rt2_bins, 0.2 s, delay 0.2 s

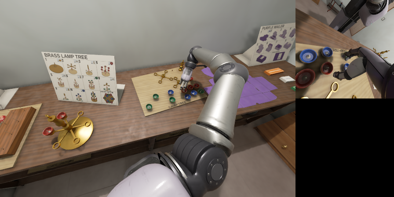R 376 -472 83, 0 1 -100, -50 86 1, 50, tips 13 7 105, 20 71 105, 5 70 105, -9 34 55. Base. Head -31 54. Camera 113 -41 557, 51 -30 -81, -51 -86 0

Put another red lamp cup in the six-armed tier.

0 128 128 128 128 128 128 96 128 128 128 128 128 128 128 128 128 128 128 128 128 128 128 128 128
